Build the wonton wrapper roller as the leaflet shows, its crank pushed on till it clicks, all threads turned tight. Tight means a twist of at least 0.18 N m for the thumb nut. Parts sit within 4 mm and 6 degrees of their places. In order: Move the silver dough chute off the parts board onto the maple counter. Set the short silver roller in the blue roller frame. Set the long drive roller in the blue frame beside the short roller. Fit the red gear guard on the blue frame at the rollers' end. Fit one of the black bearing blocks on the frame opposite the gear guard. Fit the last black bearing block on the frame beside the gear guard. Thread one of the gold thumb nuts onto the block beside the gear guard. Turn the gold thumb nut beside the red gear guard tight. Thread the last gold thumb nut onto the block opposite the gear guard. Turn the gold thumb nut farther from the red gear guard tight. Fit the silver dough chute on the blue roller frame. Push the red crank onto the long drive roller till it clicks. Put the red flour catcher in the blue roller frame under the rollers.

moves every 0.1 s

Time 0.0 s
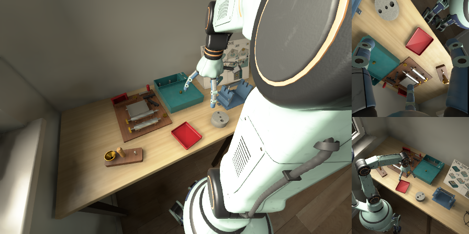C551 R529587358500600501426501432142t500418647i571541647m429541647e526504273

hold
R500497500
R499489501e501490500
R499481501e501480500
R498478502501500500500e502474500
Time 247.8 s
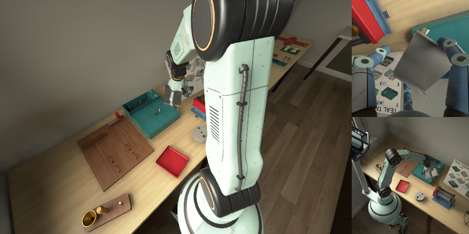C551 R504621393502597524401499511113t500446651i565526648m435527648e519513308

R550493532495520505500
R550492532496519505500
R550493531496519505500
R551493531495520506500
R550494531495519506500
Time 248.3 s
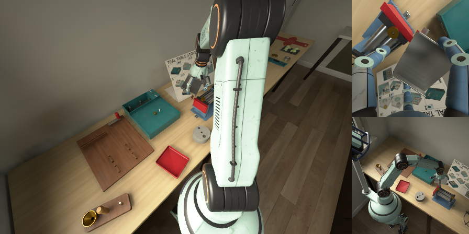C551 R532618410498599514412492547113t500446651i565526648m435526648e529520322

R544496527496517505500m530494502
R535500522497515504500
R523506514499513504500
R513511508500511504500
R506513504500508503500
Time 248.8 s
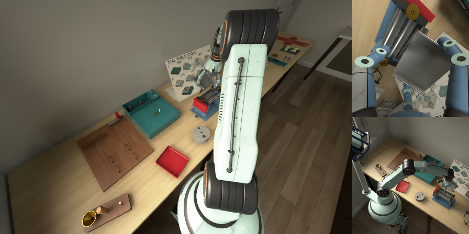C551 R548619419492599510427488568113t500446651i565526648m435526648e538528333

R502512501500506502500
R500507500
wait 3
R500500500
hold
hold
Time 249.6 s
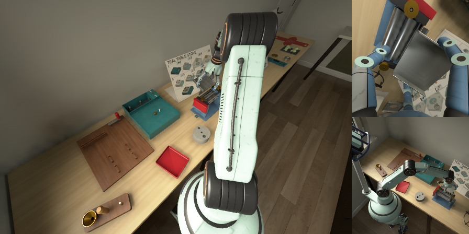C551 R549623420491599511433486573113t500446651i565526648m435526648e539529334

hold
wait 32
R501501498501501502500
R501503497502501504500
R501505498
R501505499
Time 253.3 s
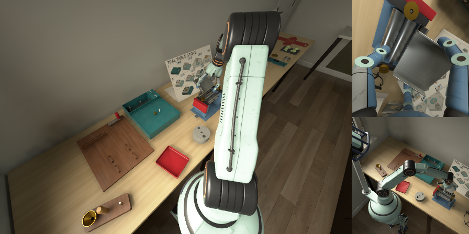C551 R549625419488598512434482573113t500446651i565526648m435526648e540529334

R500505500
R500505500
R500506499
R500506499
R500506500
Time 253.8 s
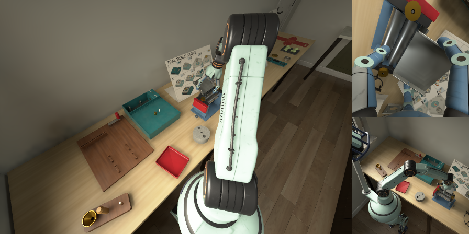C551 R550628419488598512434482573113t500446651i565526648m435526648e540530334

R500505500
R500505500
R500505500
R500505500
R500505500
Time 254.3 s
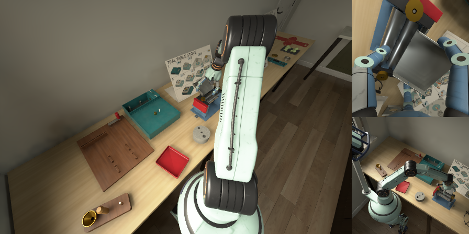C551 R550630419488598512434483573113t500446651i565526648m435526648e540531335

R500505499
R500505499
R500505500
R500505500
R500505500
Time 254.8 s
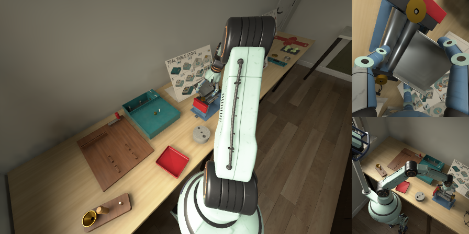C551 R550634419488598512434483573113t500446651i565526648m435526648e540532336

hold
hold
hold
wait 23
R501500499t500498500i473493503m527493503
R502500498t500488499i485500503m515499503
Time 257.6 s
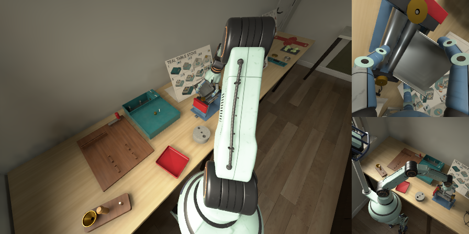C551 R550634419488598512434482573114t500445651i565526648m435526648e540532337

R503500497t500478497i500509501m500508501
R503501497t500475495i507513498m493512498
R503501497i507512497m493512497
R503500497i506509497m495510497
R502499497i501504499m499504499
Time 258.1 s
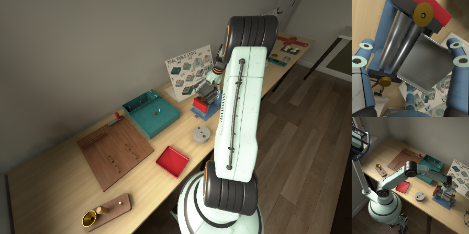C551 R551635417488598512434482573142t500418646i573541646m428542646e541531336

R501498498
R501495498m501499501
R502492499i499499501
R502487498
R502482498t500506500i494496500m506496500
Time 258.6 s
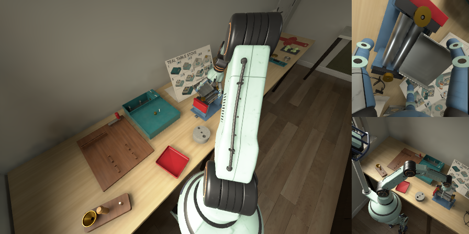C551 R552630416488598513434482573142t500418646i571541647m429541647e541529334

R501476498500503501500t500513501i489494500m511494500
R497473499500507502500t500512501i490494500m510494500
R482478494500511502500t500509500i491495500m509495500
R464485490500514503500t500506500i490494500m509495500
R451497486500514503500t500505500i491495500m509495500
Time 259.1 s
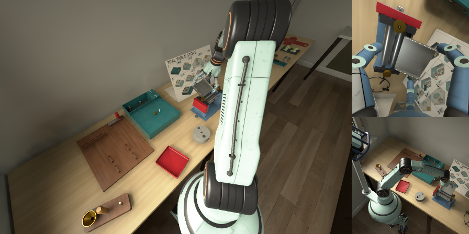C551 R544619414486598515446480582115t500433647i556532647m443533647e537523327

R445506484500514503500t500506500i491495500m509495500
R444510483500514504500t500507500i490494500m509494500
R444511483500514504500t500508500i490494500m509494500
R444511483501514503500t500508500i490494500m510494500
R445511483501514503500t500508500i490494500m510495500
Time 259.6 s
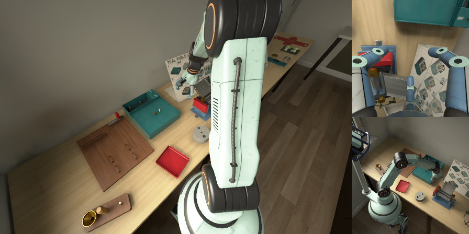C551 R514624406485597520471477593086t500444647i541524647m457524647e525518319

R444511484500514504500t500508500i490494500m510494500
R445510484500513504500t500508500i489494500m511494500
R445511484500514504500t500511500i489494500m511494500
R444511484500514504500t500512500i490494500m511494500
R445511484500514504500t500512500i495497500m505497500
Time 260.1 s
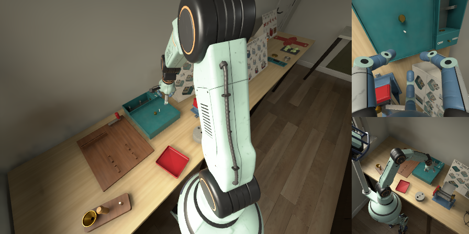C551 R480631396485596525501475597049t500461647i525514647m474515647e514518316

R445511484500514504500t500513499i497498499m505497499
R444511484501514504500t500503499i496498499m504497499
R444511484501514503500t500507497i488493495m512493495
R445510484500514503500t500502499i498499499m502499499
R445511483500514504500t500510498i492495497m508495497
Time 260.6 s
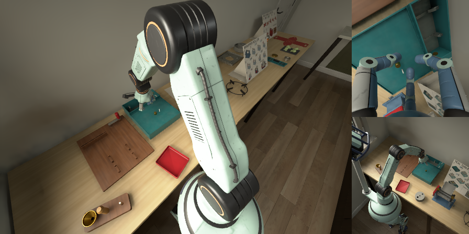C551 R450637388486595529527475593030t500472645i517510644m482510644e500522315

R444511484501514504500t500501502i506503503m495503503
R445511484501514504500i505503502m496503502
R444511484500515504500t500498501i506504502m494504502
R445511484500514504500
R444511484501514504500t500501500
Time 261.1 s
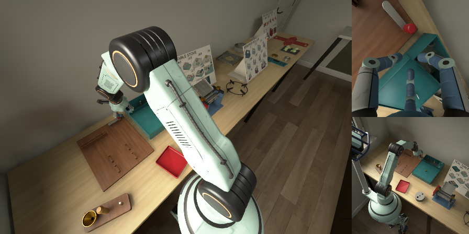C551 R419643379489594533552477582036t500474646i522513646m478513646e482532314

R445511484501514504500
R447513485501514504500
R454516487501513504500
R467519490500511504500
R481521494500508503500
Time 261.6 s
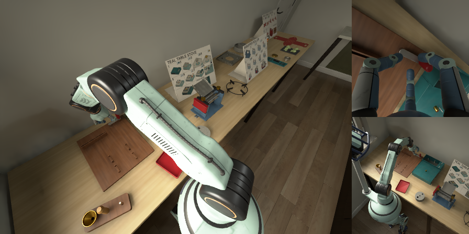C551 R396651373491593536571481567036t500474647i522513646m478513646e466546312

R492521498500505502500
R498518500500503501500
R500510500
R500503500
hold
hold
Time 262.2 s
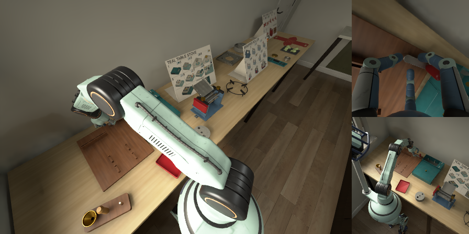C551 R394657373492593536574481564036t500474647i522513646m478513646e462552313

R500504501
R500509501501500500500
R500512501
R500512500
R500511500
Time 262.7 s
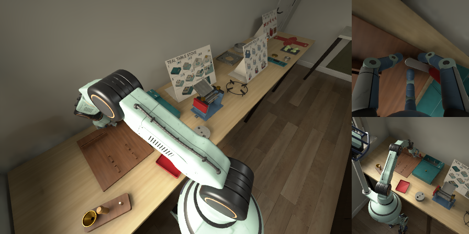C551 R394663373492593537574481564036t500474647i522513646m478513646e461554314

R500509500
R500507500
R500505500
hold
hold
Rt500510501i490494500m510494500
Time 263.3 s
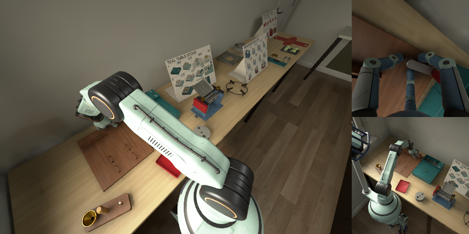C551 R394664373491592537574481564035t500475646i522513646m478513646e460556314

hold
R501504501t500512500i490494500m510494500
Rt500501498i497498498m502499498
R501503501t500504496i491495494m508495494
Rt500508494i485492490m514492491
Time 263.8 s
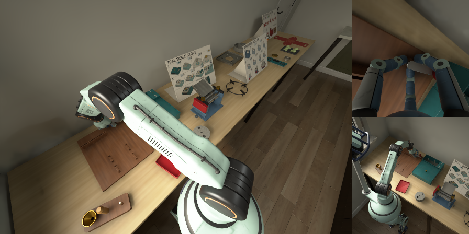C551 R394665373491592537574481564017t500484645i515508646m485509646e460556314

R501501500500500500500t500509495i485493491m514492492
hold
R500501500t500504499i491498496m508495496
Ri491499496
Rt500504498i490498496m509494495
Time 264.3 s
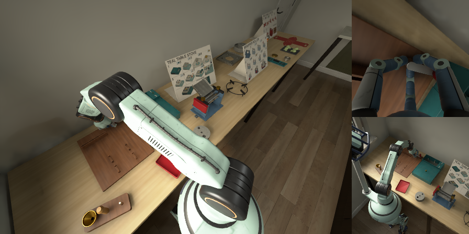C551 R394665373491592537574481564015t500485645i514507645m486508645e460556314

R500498500t500507496i487496493m512493493
R500492500499501499500t500508496i486495493m514492492
R500485500t500506497i489497494m512494493
R499479500498501498500t500503499i492498497m510495495
R500473500497502497500
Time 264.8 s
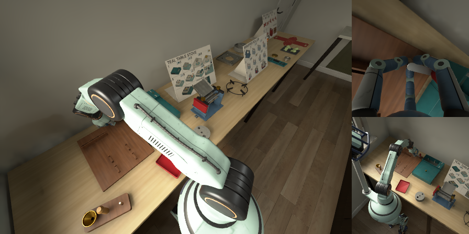C551 R394660373493593535575481564015t500486644i513507645m485508645e461554314

R502466501496503497500t500505498i491496496m512494494
R513461502493503501500t500506497i488495494m514493492
R530458504488502506500t500508496i487494493m516492491
R546461507484501511500
R555470508482500515500
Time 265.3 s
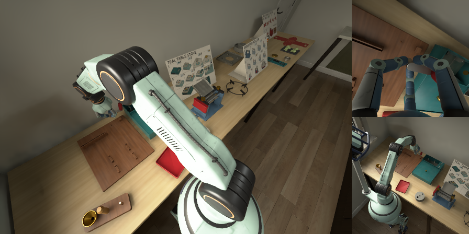C551 R406639374487597519578498563015t500486644i513507645m485508645e475539315

R560476509481500517500t500507497
R561479509481500517500
R561479509481500518500
R560480509481500519500
R561479509481500519500
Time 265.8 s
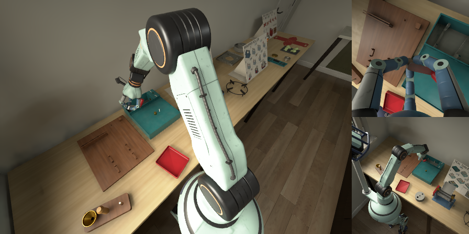C551 R437627377456589487570543556014t500486644i513507645m485508645e501525321

R561480509481499519500
R560481509481499518500
R561481509480499518500
R561481508480499518500
R561481508481500518500
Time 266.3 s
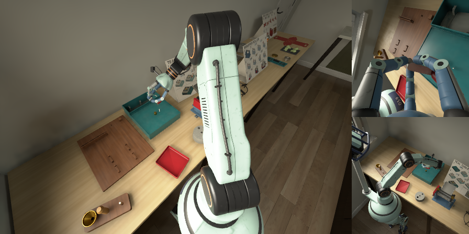C551 R469615381430559461548580536014t500486644i513507645m485508645e520530334

R557483508482500517500
R548487506485500516500
R536491504489500514500t499506497i487496493m517492490
R524494503493501512500
R514497501497501510500
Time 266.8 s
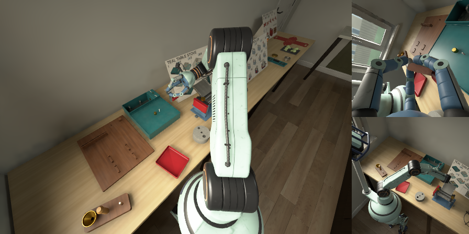C551 R491607383417527451522596515014t500486644i513507645m485508645e534540344

R506500500500502508500
R501501500501502505500
hold
hold
hold
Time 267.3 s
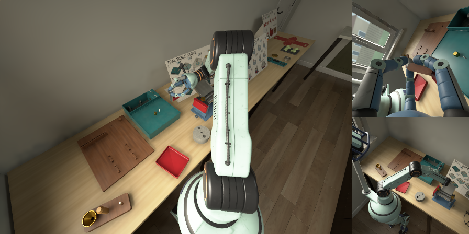C551 R493607383414520453515598515014t500486644i513507645m485508645e536541345

B498498500
B494494500
B487487500
B480480499
B474474499
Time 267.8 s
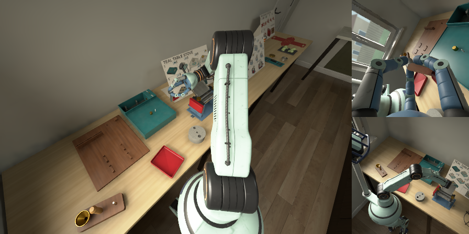C551 R493607383414520453515598515014t500486644i513507645m485508645e535541345

B470471499
B468468499
Rt499506497i488496494m518492489 B467467499
B467466499
B468468499
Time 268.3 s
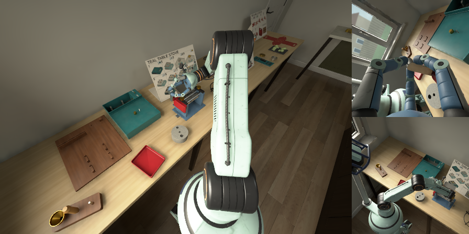C551 R493607383414520453515598515014t500486644i513507645m486508645e533541345

B472472499
B476476500
B482482500
B488489500
B495495499
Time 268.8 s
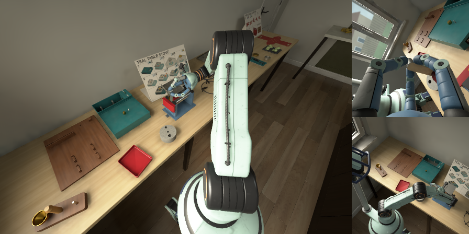C551 R492607383414520453515598515014t500486644i513507645m486508645e535541345

B499497500
Rt499505498m517492490 B500494500
Rt499505498 B499488500
Rt499505498 B497482500
Rt499506497m518492489 B496477500
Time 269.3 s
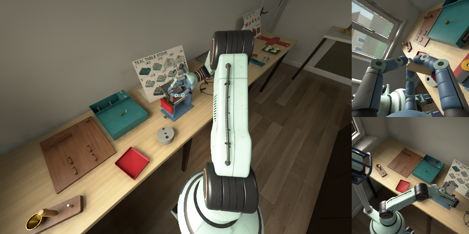C551 R493607383414520453515598515015t500486644i513507645m486508645e535541344

Rt499506497 B496473500
Rt499506497 B496470500
Rt499506497m517492490 B495467500
Rt499505497 B495465501
Rt499505497 B495464501
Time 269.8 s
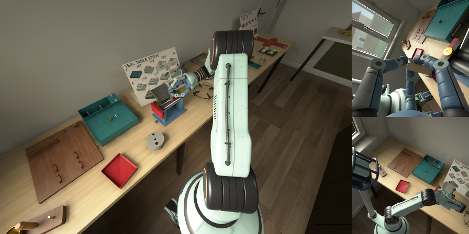C551 R493607383414520453515598515014t500486644i513507645m486508645e536541345

Rt499505497 B495463500
Rt499505498m518492489 B495464500
B495466500
Rt499505498i488497494 B495468500
Rt499506498 B496470500
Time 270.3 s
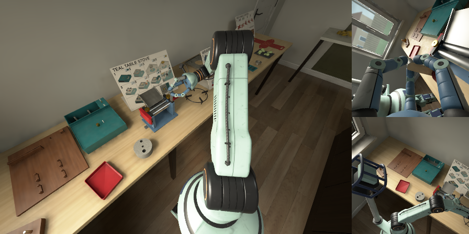C551 R493607383414520453515598515015t500486644i514507645m486508645e535541344

Rt499506498 B497474500
Rt499506497 B497478500
Rt499505497 B497482500
Rt499505497m517492490 B498487500
Rt499505498 B499493500
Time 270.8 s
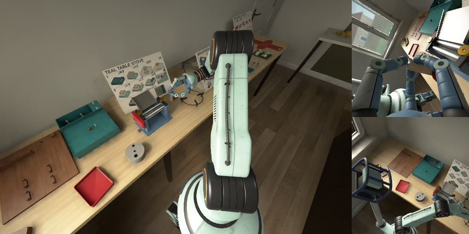C551 R492607383414520453515598515015t500486644i514507645m486508645e535541344

hold
Rt499505498m517491489
Rt499505497
Rt499505497
Rt499505498m517492490
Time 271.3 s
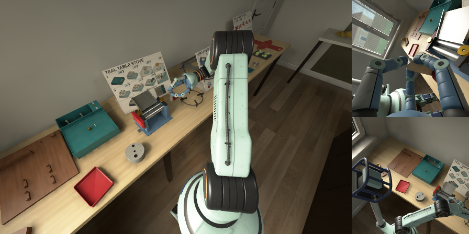C551 R493607383414520453515598515015t500486644i514507645m486508645e536541345

Rt499505498
Rt499505498
Rt499506498
Rt499506498
Rt499506498
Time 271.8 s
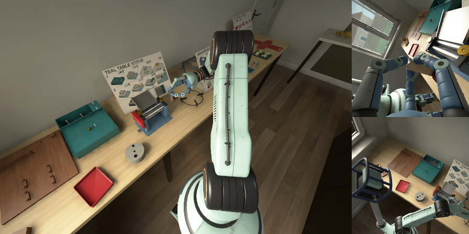C551 R493607383414520453515598515015t500486645i514507645m486508645e536541345

R500501501t499505497
R501504503t499505497
R501508506t499505497
R501511509t499505498
R502515512t499505498
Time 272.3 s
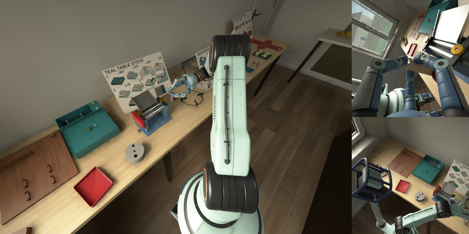C551 R493611386414520453515598515015t500486644i514507645m486508645e537544347

R503520515t499505498i488498495
R503526520t499506498
R504533525t499506498
R504538528t499505497
R502541528t499505497
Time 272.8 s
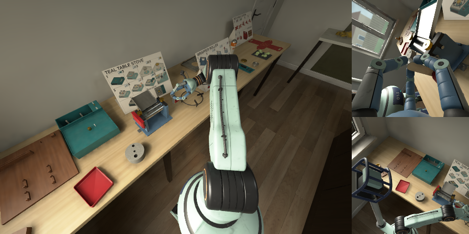C551 R495628399414520453515598515015t500486644i514507645m486508645e539563357

R499539523t499505497i487497494
R495534516t499505498
R493528509t499505498
R491522504t499505498
R491516501t499505498
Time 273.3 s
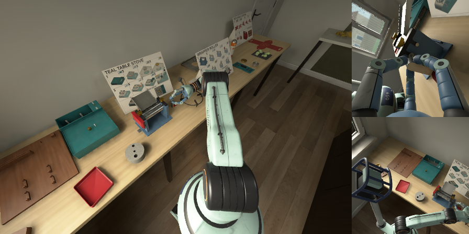C551 R492644405414520453515598515015t500486644i514507645m486508645e538583362

R493512500t499505498
R495508500t499505498
Rt499505498
Rt499505498
Rt499505497
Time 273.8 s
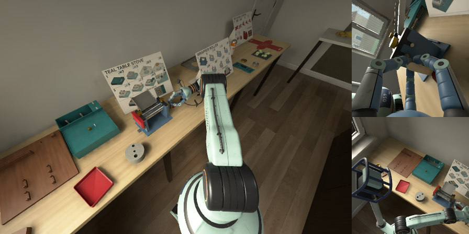C551 R490647405414520453515598515015t500486644i514507645m486508645e537586363

Rt499506497
R500500500499500499500t499505498
R498501498497501497500t499505498
R496501497497501496500t499505498
R495500496t499505498
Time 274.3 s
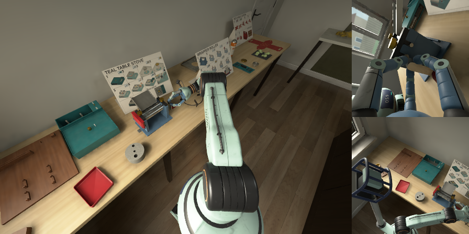C551 R489647404414522453519598512015t500486644i514507645m486508645e536584363

R496500496t499505498
R496500497t499505498
R496500497t499505497i487498494
R497500497t499505497
R497499497t499505498
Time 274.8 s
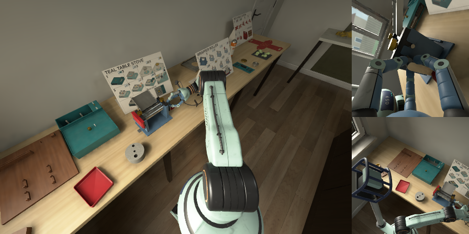C551 R487647403414522453519598512015t500486644i514508645m486508645e535582362

R496499496t499505498m516492490
R496500496t499505498
R496500497t499505498m517492490
R497500497t499505497
R497500497t499505498
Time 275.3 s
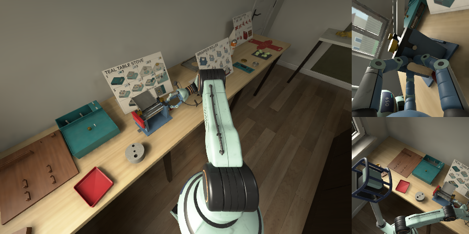C551 R485647401414522453519598512015t500486644i514508645m486508645e534580362

R498500498t499505498
R497500498t499505498
R497500497t499505497
Rt499505497m516492490
R498500499t499505498i487497494m516492490
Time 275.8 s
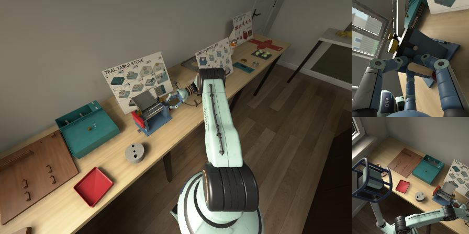C551 R485647400414522453519597512015t500486644i514508645m486508644e533579362

R500500500t499505498m516492491
R501500501t499505498
R502500502499500500500t499505498
R503500503t499505498m517491490
R504500503500500500500t499505498m518491489
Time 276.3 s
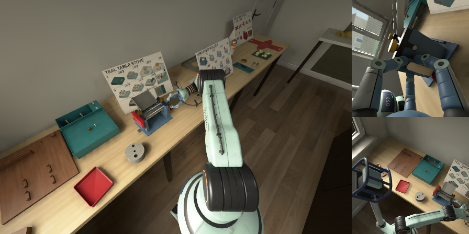C551 R486647401414522453519598511015t500486644i514508645m486508644e534580362

R503500502t499505498
Rt499506497
Rt499506497m518492490
Rt499506497
Rt499506497
R501500501t499503499i492498497m511495494
R500500499t500501500i499500500m502499499
R499500498t500498500i501501500m499501500
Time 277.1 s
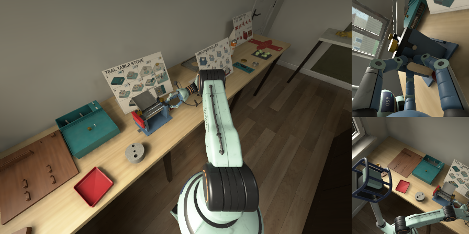C551 R485647401414522453519598511017t500485645i515508645m485508645e534580362

Rt500496500i503502500m497502500
R499500500t500496500i503502500m497502500
R502499502t500497500
R506499504t500497500i503502500
R510499507t500496501i503502501m498502501
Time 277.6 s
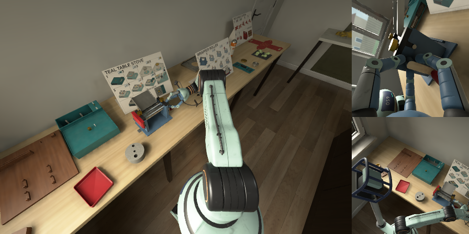C551 R487647402414522453519598511026t500480645i519510645m481510645e534580362

R513499511
R517498514t500497501i502502501m498501501
R517494513i499500500m499500501
R510482507501500499500t500503499i494497498m505497498
R502469501502499497500t500499501i499500500m501500500
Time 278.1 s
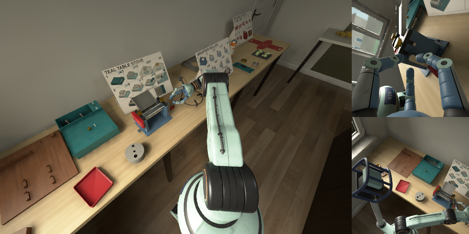C551 R494641407415523453520597512026t500478645i517510645m482510645e538584362

R497458497504498496500t500504499i494496498m507497498
R491456489505498495500t500499501i501501501m499501501
R480461474507497493500t500505499i494496498m505497498
R471473461508496491500t500499501i501501501m499500501
R466484454509496490500t500505499i494497498m506496498
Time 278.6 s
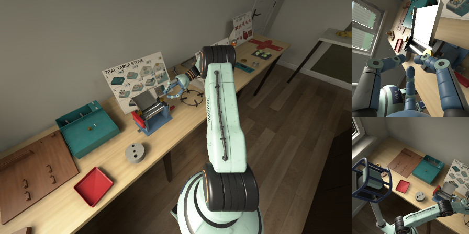C551 R484623395421540453531592525020t500480646i514508645m485509645e532554353

R464493452509496490500t500499501i504502502m497502502
R464496452508496490500
R464495451508495490500i505503502
R464495452508495491500
R464496452508496491500
